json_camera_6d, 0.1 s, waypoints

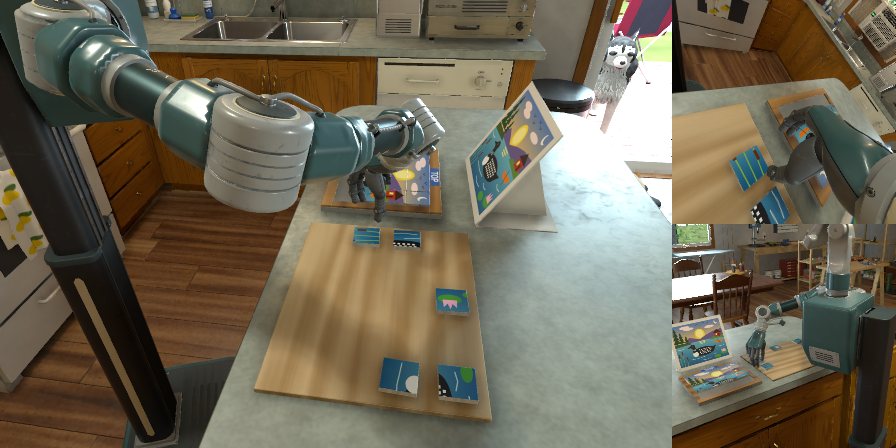R 62 -36 878, 2 81 58, -44 -52 73, 58, tips 15 10 125, 24 83 126, 7 83 125, -10 41 65, -22 39 60. Base. Camera 1472, -2 -81 -58
{"arm": {"position": [0.062, -0.036, 0.878], "rotation": [-0.897, 0.269, -0.351, -0.442, -0.516, 0.733], "gripper": 0.058, "thumb": [0.015, 0.010, 0.125], "index": [0.024, 0.083, 0.126], "middle": [0.007, 0.083, 0.125], "ring": [-0.010, 0.041, 0.065], "little": [-0.022, 0.039, 0.060]}, "base": [0.000, 0.000, 0.000]}

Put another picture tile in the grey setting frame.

{"arm": {"position": [0.061, -0.027, 0.865], "rotation": [-0.653, 0.449, -0.610, -0.758, -0.367, 0.540], "gripper": 0.058, "thumb": [0.015, 0.010, 0.125], "index": [0.024, 0.083, 0.126], "middle": [0.007, 0.083, 0.125], "ring": [-0.010, 0.041, 0.065], "little": [-0.021, 0.039, 0.060]}, "base": [0.000, 0.000, 0.000]}
